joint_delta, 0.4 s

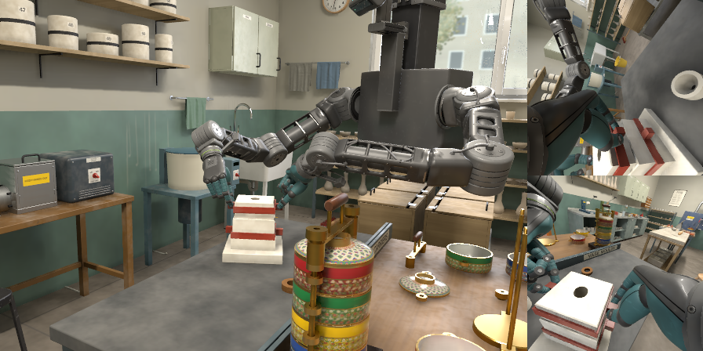R joints 50 24 -36 71 77 -78 -17, 620 -109 146, -28 27 -92, 66 75 2, 2, tips 15 35 124, 16 59 125, 7 45 63, -10 43 56. L joints 61 35 -70 96 103 -56 -97, 512 -19 147, 41 -41 -81, 66 75 -5, 2, tips 15 -35 124, 16 -59 125, 7 -45 63, -10 -43 56. Torso joints 370. Base. Camera 1221 845 424, -59 -79 -18, -80 59 3

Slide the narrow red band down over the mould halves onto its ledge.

R488497499491497512486498t503512496i502489496m500499501r500500500 L486497497491495507486498t501486495i502512496m500500500r500501500 B500500500
